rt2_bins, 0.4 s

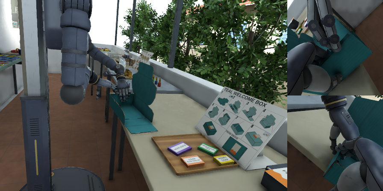R 261 102 874, 24 24 -94, 93 21 29, 96, tips 16 -12 123, 21 106 124, 4 108 124, -12 107 122, -28 103 103. L 367 118 835, 12 -16 -98, 10 98 -15, 8, tips 15 -42 124, 21 -65 125, 4 -64 125, -12 -65 121, -27 -64 109. Base. Camera 35 -1048 1234, 37 89 -28, 93 -35 11

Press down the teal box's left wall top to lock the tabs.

0 128 128 128 128 128 128 18 128 128 128 128 128 128 128 127 129 128 128 128 128 128 128 128 128 128 128 128 128 241 128 128 128 128 128 128 128 128 128 128 128 128 128 128 128 128 128 128
